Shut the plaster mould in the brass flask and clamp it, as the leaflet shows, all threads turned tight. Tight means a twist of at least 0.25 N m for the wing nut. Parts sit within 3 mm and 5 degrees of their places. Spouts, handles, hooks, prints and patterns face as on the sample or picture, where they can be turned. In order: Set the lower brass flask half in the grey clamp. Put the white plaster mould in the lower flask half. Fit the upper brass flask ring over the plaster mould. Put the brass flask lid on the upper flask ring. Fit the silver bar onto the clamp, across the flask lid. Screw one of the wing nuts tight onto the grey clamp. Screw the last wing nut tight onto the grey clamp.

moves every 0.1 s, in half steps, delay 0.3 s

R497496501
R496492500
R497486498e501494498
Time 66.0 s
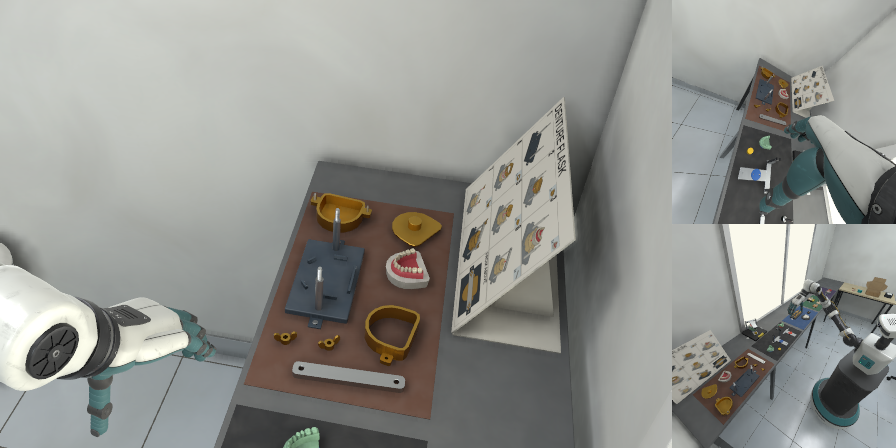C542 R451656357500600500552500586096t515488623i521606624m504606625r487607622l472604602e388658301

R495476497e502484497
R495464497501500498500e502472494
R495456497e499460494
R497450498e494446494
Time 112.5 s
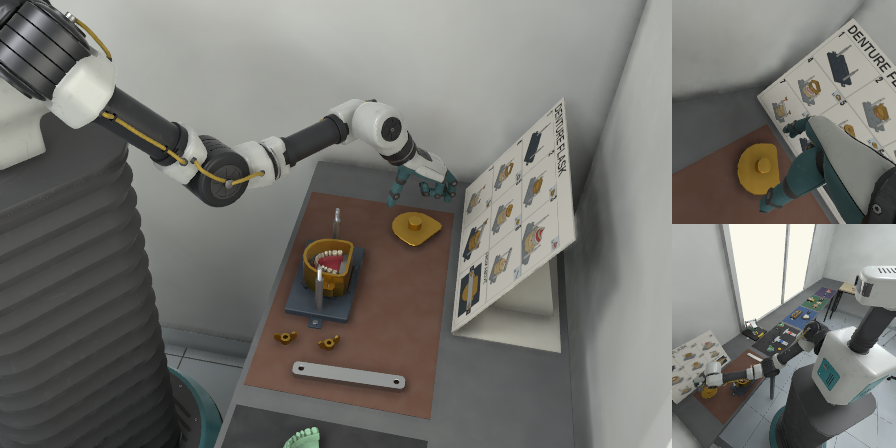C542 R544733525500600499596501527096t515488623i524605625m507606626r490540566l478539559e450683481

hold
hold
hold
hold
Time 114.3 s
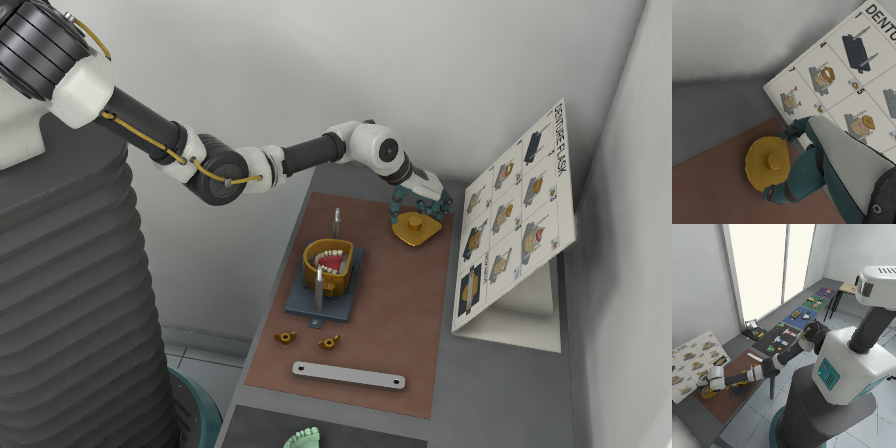C542 R544743525500600499596500526075t515502625i524590626m507593626r490540566l478539559e449683481

Rt500508500m500494500
R496498500t500502500m500494500
Rt500498500m500499500
Rt500508499i499495499m500493499r500500499
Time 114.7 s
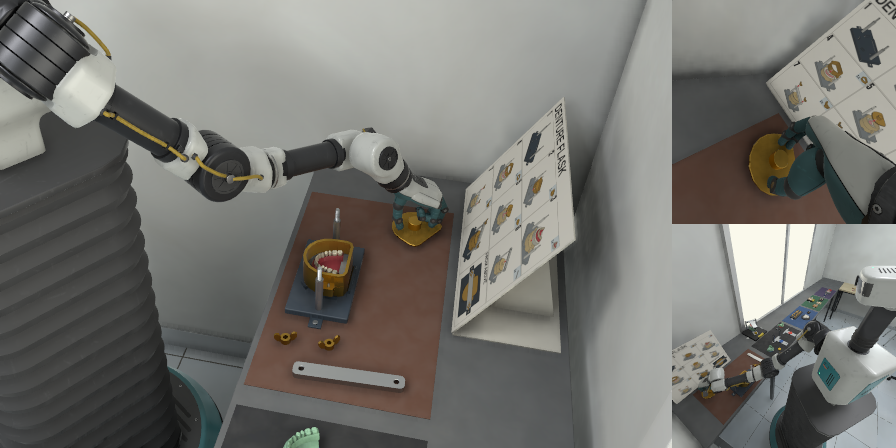C542 R544747525500600500596500527047t515516625i524576626m507578626r490540566l478539559e450682483

Rt501518496i499491498m500490497r500500497l501500497
Rt502524494i499486497m499488496
Rt503531489i498481495m499484494r500500497
Rt503529488i498483495m499487495r500500497l501501498
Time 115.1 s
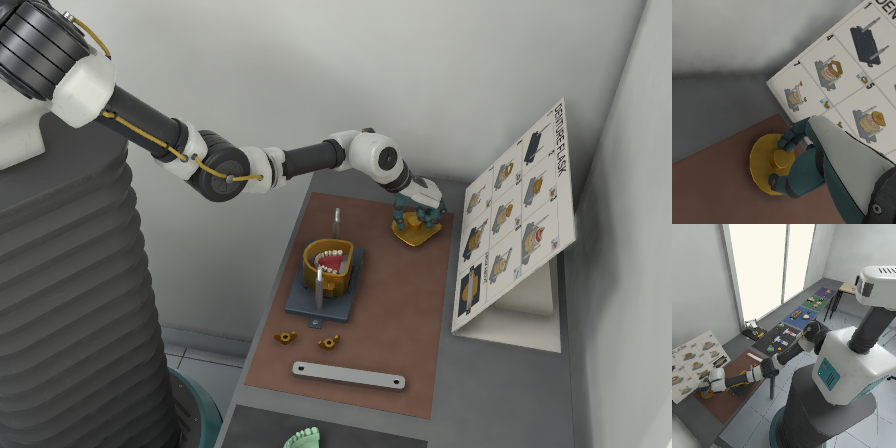C542 R544747525500600500596500527037t515520624i523572625m506573625r490540565l478539559e450682482

Rt503530488i498481494m500487496l501501498
Rt504531487i498480494m500487496r500500497l500501498
R497494501m500486495l500500498
R497490501t504532486r500501497l500500498
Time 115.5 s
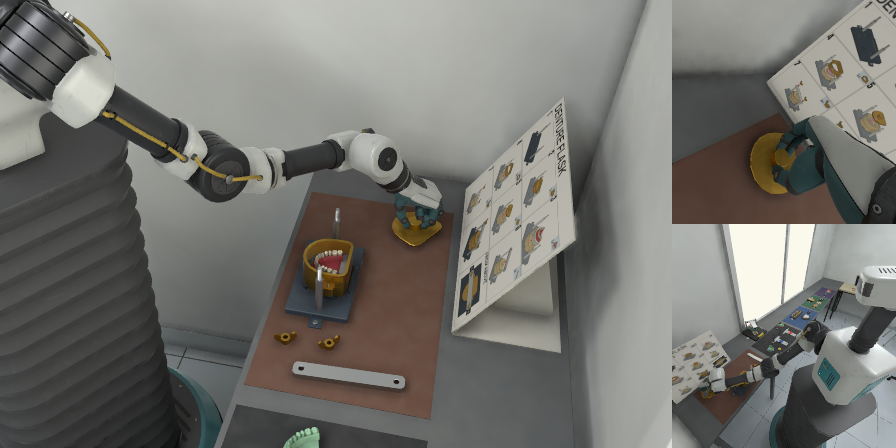C542 R544747525500600500596500527019t515530622i523566624m505564623r490540561l479540555e450682482

R496476500
R495456497l500501498
R484430487501494498500r499501499
R469410475501488498500
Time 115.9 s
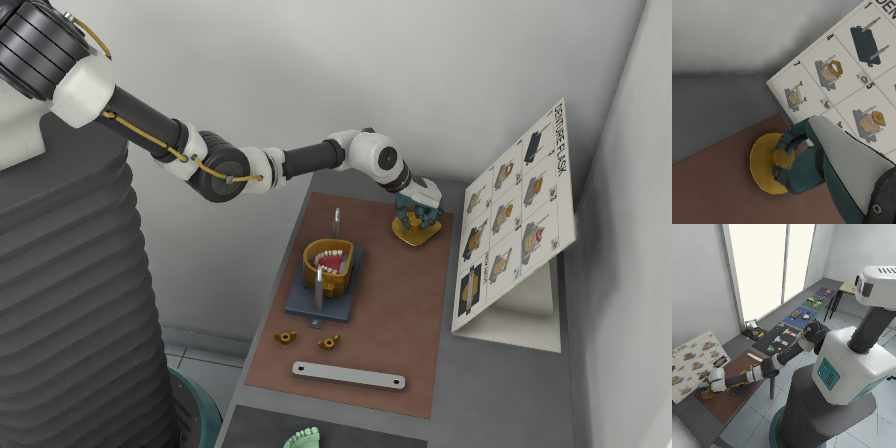C542 R544746525500600499596500526019t515530623i524565625m506563624r490541558l479540553e450682482

R449414457500482500500
R438424445500476500500r500501499l500501499
R427436436500472500500
R421440434500470500500
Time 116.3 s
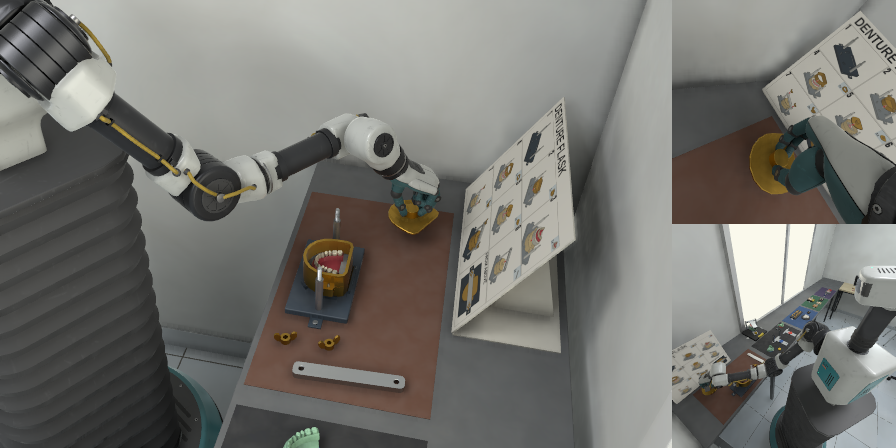C542 R540734521501600500595499531019t515530623i524565625m506563624r490542557l478541551e446687476

R418444432499468502500
R418444432499468502500
R420446432500468500500
R423448436502470501500
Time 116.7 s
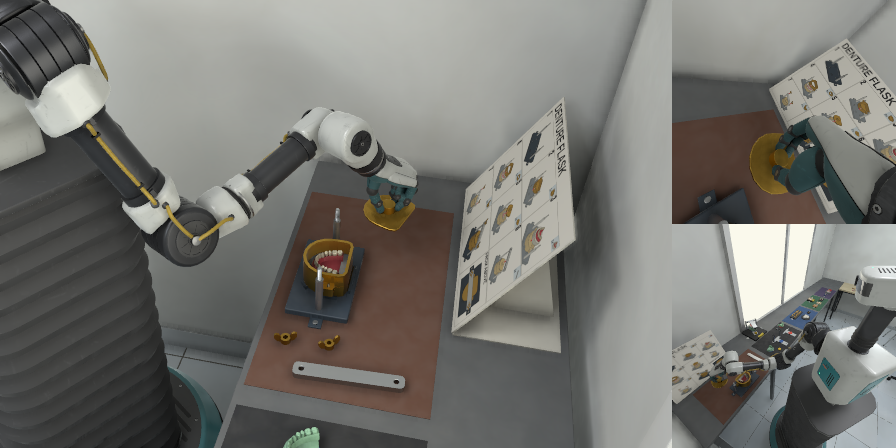C542 R525722509501600500587499549019t515530623i524565625m506563624r490542556l478542551e440693456

R428460442501472503500
R439472451499476502500
R448486459499480502500
R459508471502486501500
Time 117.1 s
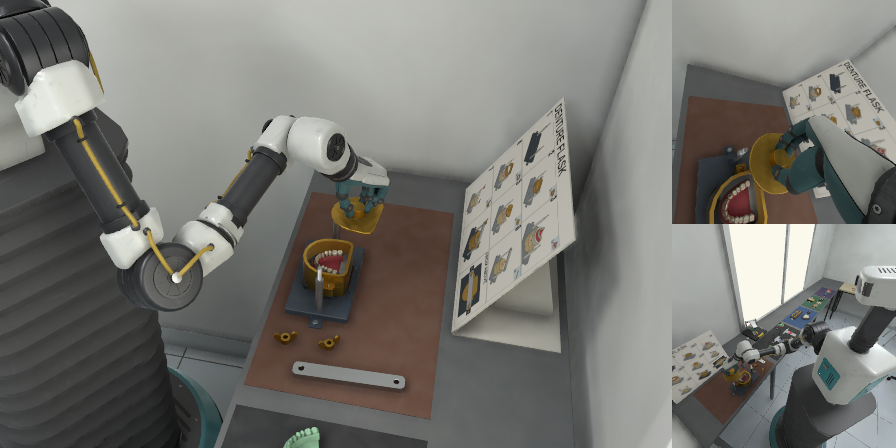C542 R512714496501600500577499564019t515530623i524565625m506563624r490542556l478542551e438687425

R470528483502490501500t505532486i496480492r500501500
R484534492
R494528498499498502500
R499514502
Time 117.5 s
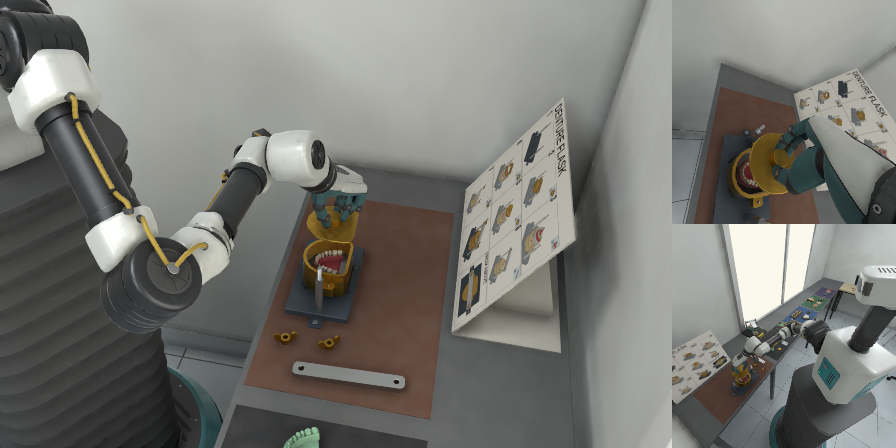C542 R501712487501600500567500575019t515530623i524565625m506563624r490542556l478542551e443665400

hold
hold
hold
hold
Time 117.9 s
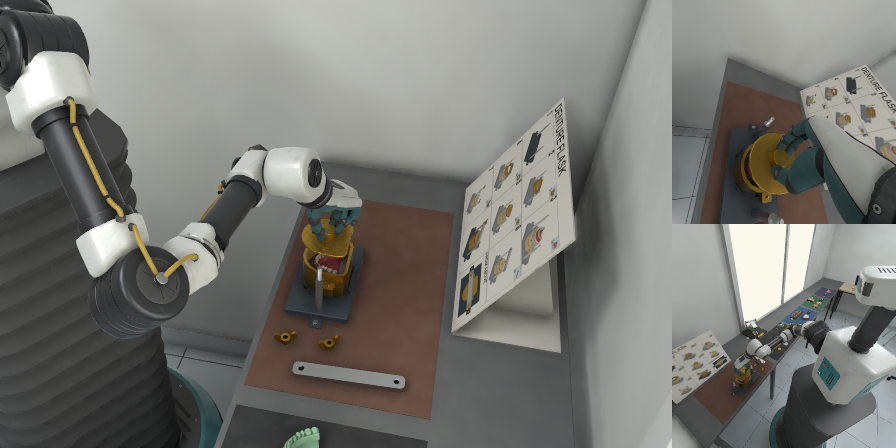C542 R499719486500600500565500576019t516530623i522566625m506563624r490543556l478542550e439668400

R500494504
R500496507
hold
hold
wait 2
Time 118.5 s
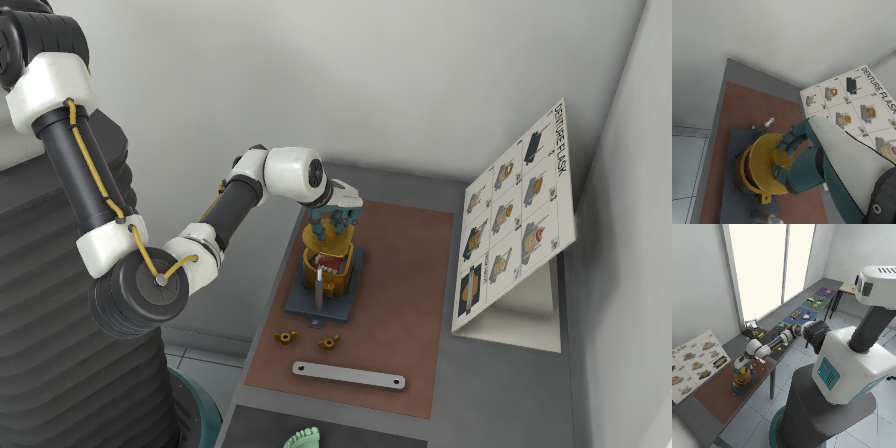C542 R499719486500600500565500576019t516530623i522566625m506563624r490543556l478542550e439669401

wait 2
R498510503501498498500t503532486
R501526503501496498500
R501538503500494500500
R501536503
R501528503500496500500
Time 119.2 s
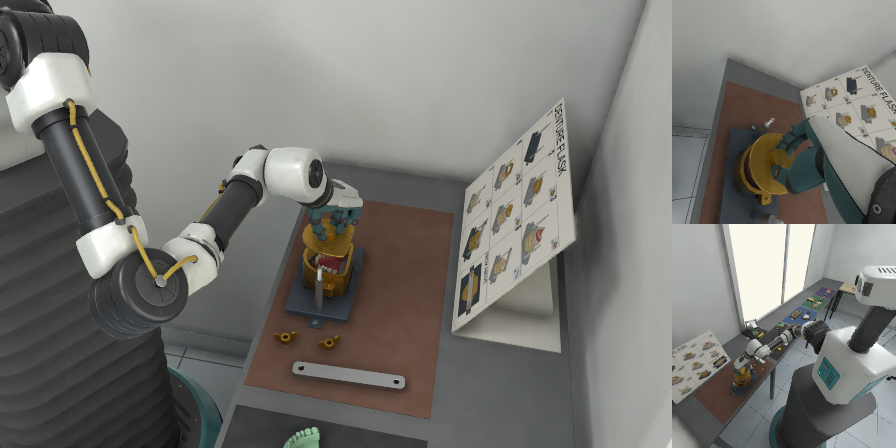C542 R499720486500600500565500576019t516530623i522566625m506563624r490543556l478542550e438671402

R499520502
R499512502
R499510502
Rt502532486
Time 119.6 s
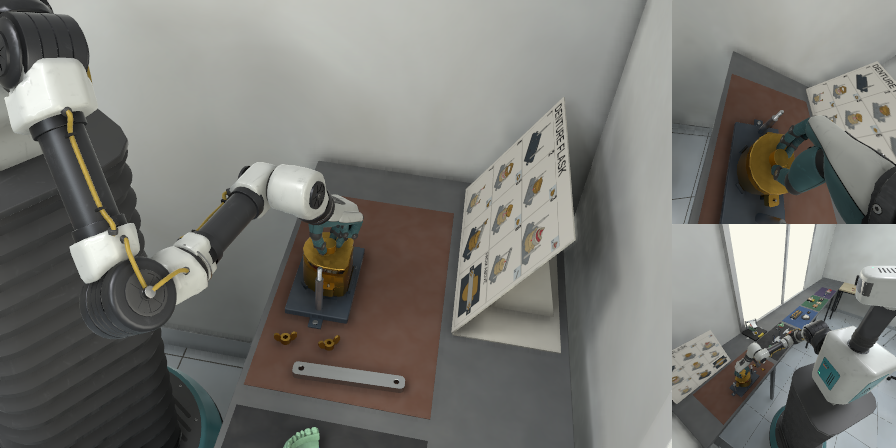C542 R500728486500600500562500578019t516530623i522565625m506563624r490543556l478542550e433678406

R498498503
hold
R499498502
hold
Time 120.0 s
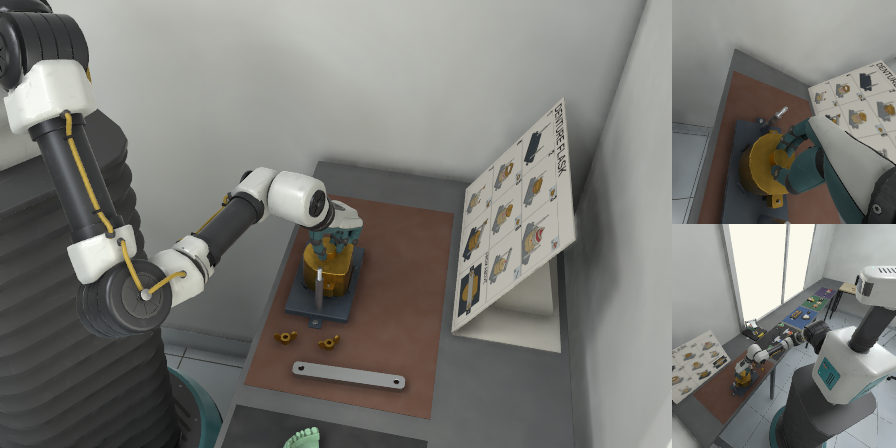C542 R500731486500600500562500579019t516530623i522565625m506563624r490543556l478542550e431680408

R499500502t500517494i499490497m500494497
Rt500499500i500499500m500499500
R499490502t500498500i500502500m500502500
R502478501500498500500t500496500i500504500m500504500
R512474496500492500500t500490500i500510499m500511500r500499502l500499501
R529480485500482500500t499481500i500517500m500518501r500500504l501498505
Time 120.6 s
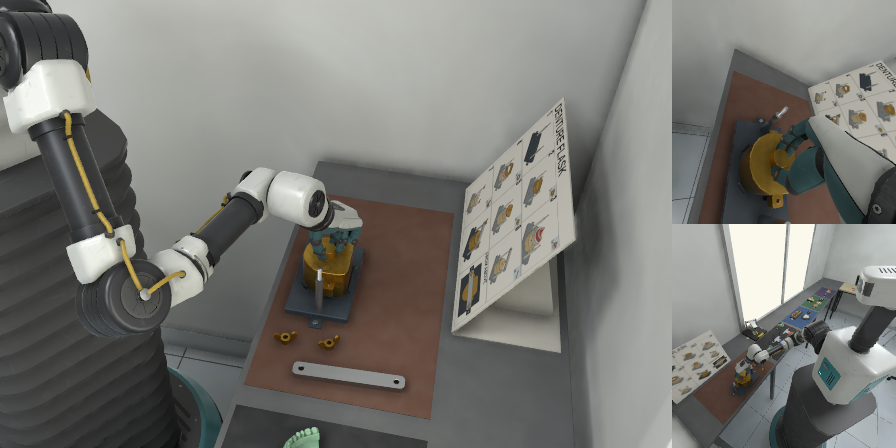C542 R500731486500600500562499579021t516529623i523566625m506563624r490543556l478542550e431680408

R547496476500470500500t499486501i501512500r500499504l500499504
R565512466500460500500m501508501r500497504l501498504
R573524464500456500500r500497504l500499504
R573528464500456500500r500499505l501499504
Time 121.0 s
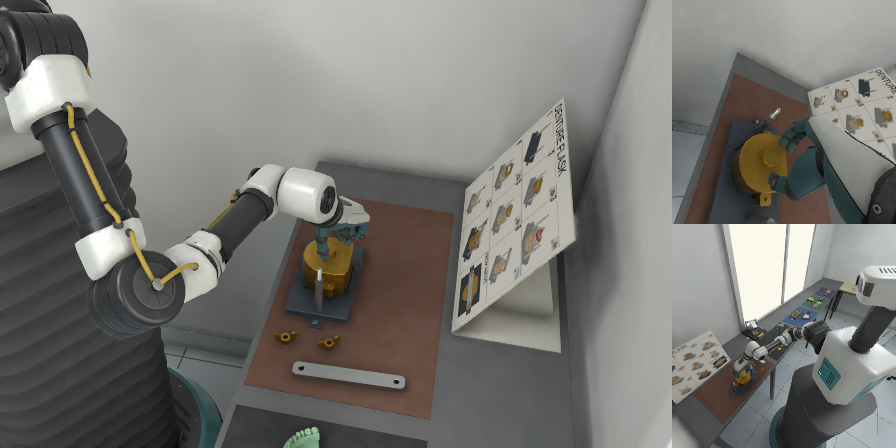C542 R502728485500600500557500582043t516518624i523577625m506575624r490542558l478541552e437673404

R562530471500460500500t500501500l500500503
R545532479500468500500
R528530487500478500500
R513526494501488498500
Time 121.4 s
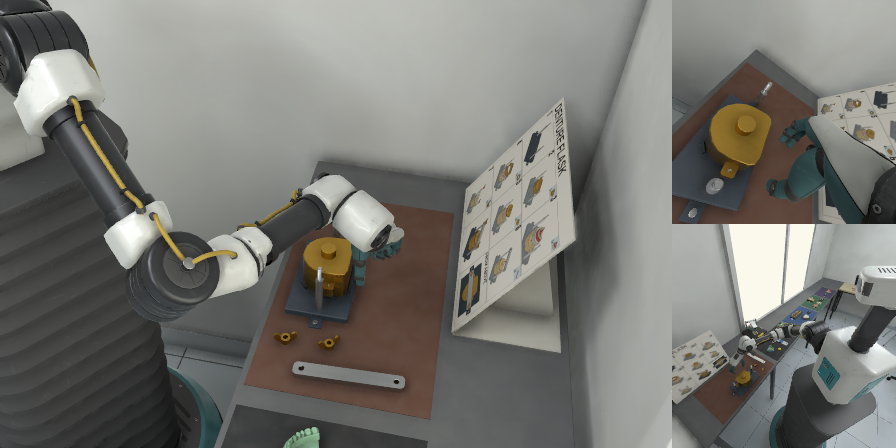C542 R518733476500600500528500596058t515510624i523583625m506583625r490540565l479539558e448668407

R504516498
R498508499
R497498501498500499500
hold
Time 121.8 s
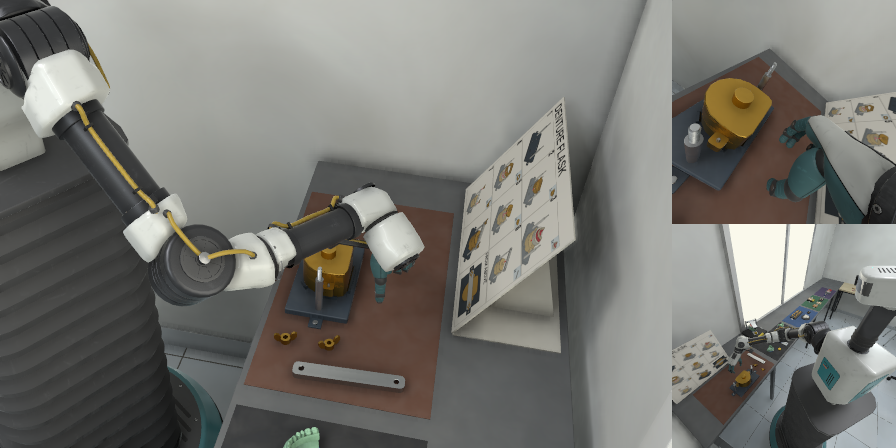C542 R524739474500600501515499599057t515511624i523583625m507583625r490540566l478539559e452672416

hold
hold
hold
hold
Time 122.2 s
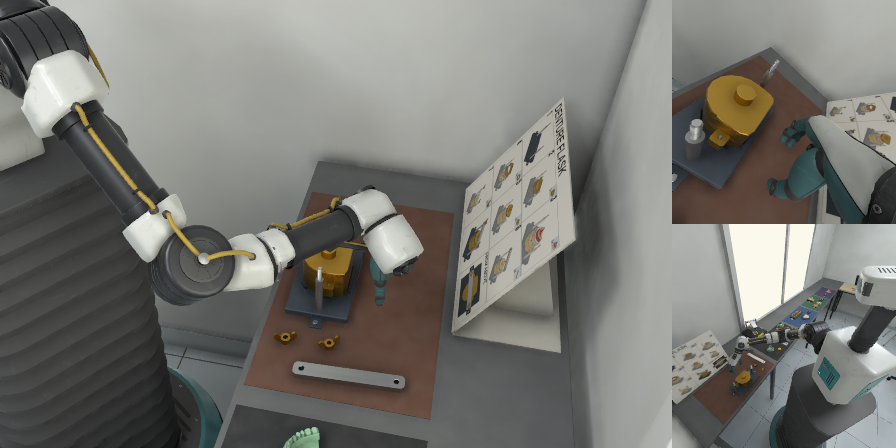C542 R524740474500600501515499599057t515511624i523583625m507583625r490540566l478539559e452673417

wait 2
B499499500
B494497500
B486493500
R496496495 B477489501
B470485501
B465482501
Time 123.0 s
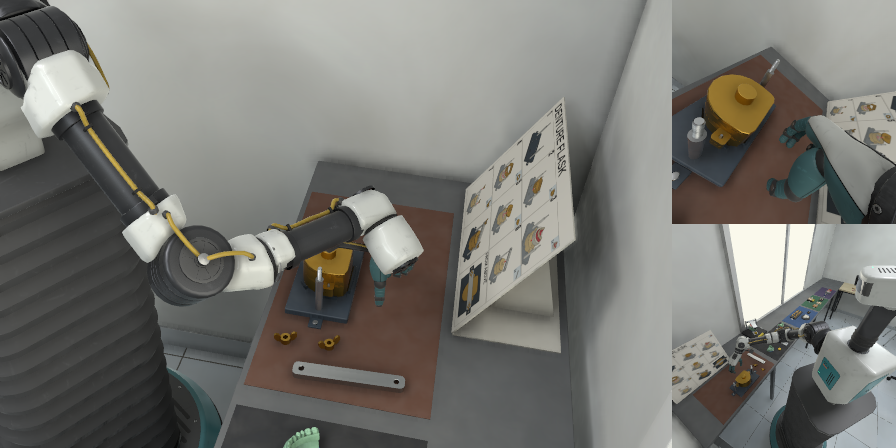C542 R523740473500600500515500599057t515511624i523583625m507583625r490540566l478539559e452673416

B462480501
B461480501
B460480501
B461481500
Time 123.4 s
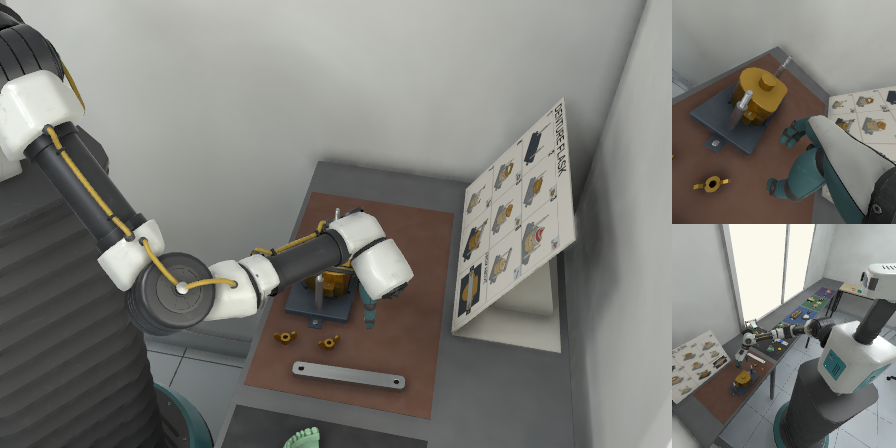C542 R519740460500600500515500599057t515511624i523583625m507583625r490540566l478539559e447673403

B465482500
B469484501
B475487501
B482491500
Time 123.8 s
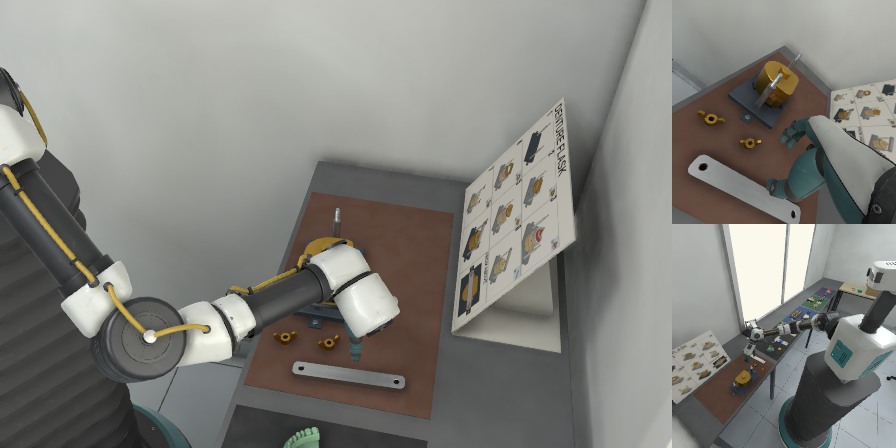C542 R513740443500600501514499599057t515511624i523583625m507583625r490540566l478539559e441673385

B490495500
hold
hold
hold
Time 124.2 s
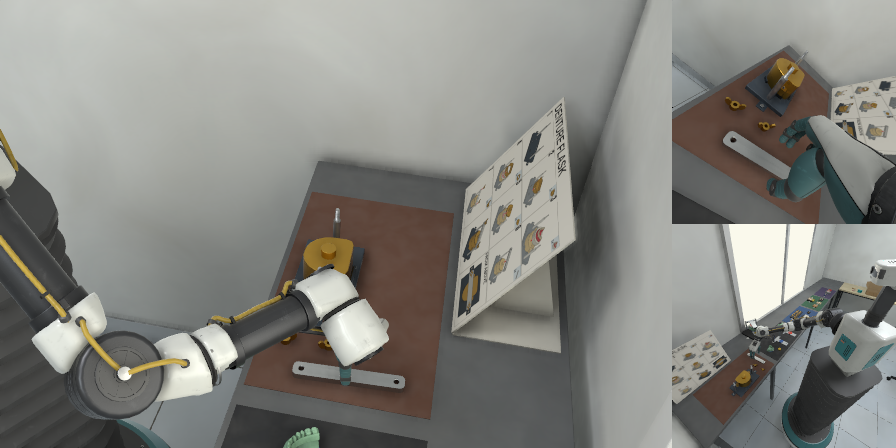C542 R508740430500600501514499599057t515511624i523583625m507583625r490540566l478539559e437673374

hold
hold
hold
hold
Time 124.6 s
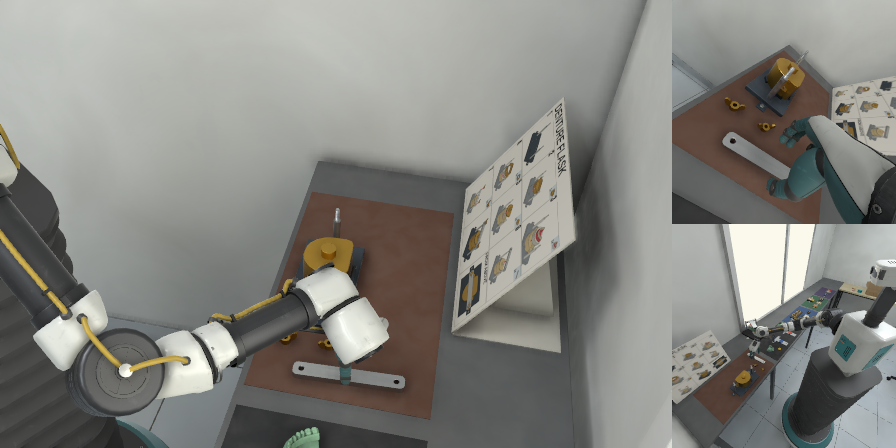C542 R508740431500600500514500599057t515511624i523583625m507583625r490540566l478539559e437673373

R498496503
hold
hold
hold
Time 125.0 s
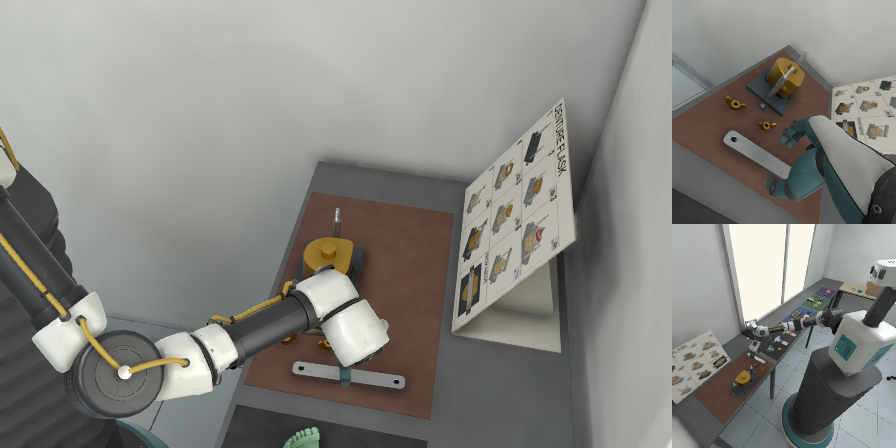C542 R508740430500600501514499599057t515511624i523583625m507583625r490540566l478539559e437673373

hold
R499512502t500505500i500495500m500495500
R501528503
R501540503t500505500i500495500m500495500
R500538500t500504500i500495500m500495500
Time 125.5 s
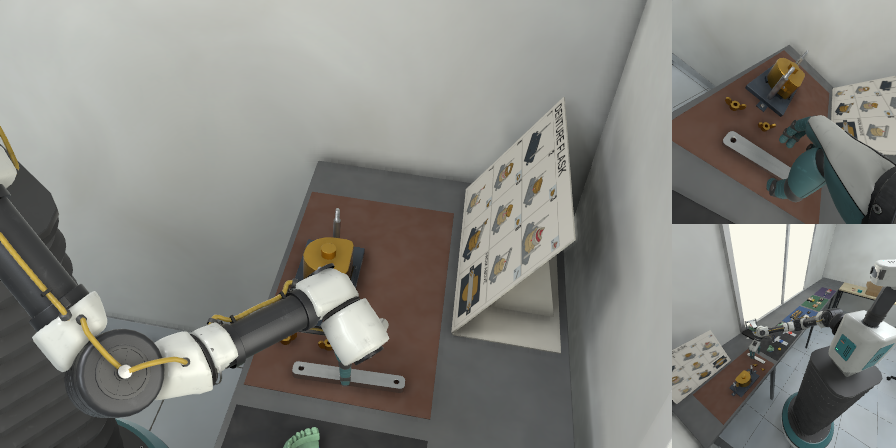C542 R508740430500600500514500599057t515511624i523583625m507583625r490540566l478539559e437673373

R499530502t500504500i500495500m500496500
R497518501t500504500m500497500
R497508501t500507499i500497500m500497499
Rt501515497i500494499m500493498r500500497l501500498
